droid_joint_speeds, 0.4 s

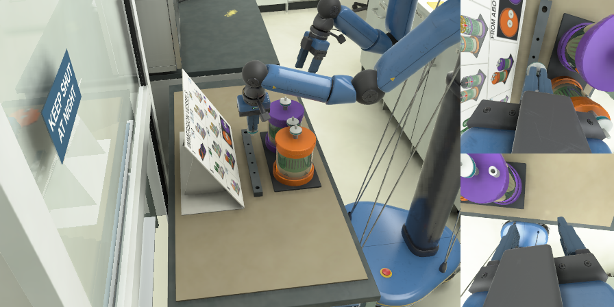R joints -9 -7 138 2 -111 -6, 405 -159 218, 32 8 -94, 27 -96 1, 70. L joints -12 34 70 13 -99 -72, 620 46 154, 2 -23 -97, -100 -6 0, 6. Torso joints 832. Base. Camera 765 1217 1026, -4 -77 -64, -99 10 -5

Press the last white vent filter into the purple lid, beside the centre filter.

[0.00, 0.00, 0.00, 0.00, 0.00, 0.00, 0.26, -0.32, -0.05, 0.56, -0.06, -0.37, 0.77, 0.99, 0.000, 0.000, 0.000, 0.000]
